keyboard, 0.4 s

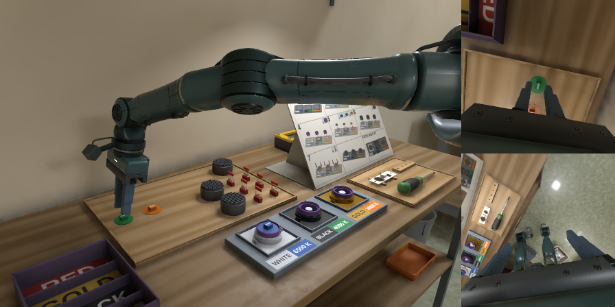R 714 135 835, 0 100 0, 100 0 -8, 110. L -231 402 697, -15 98 -11, -61 -1 79, 26. Base. Camera 447, 1 37 93, 100 -1 0

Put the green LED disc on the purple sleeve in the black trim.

L> f12 w1 x7
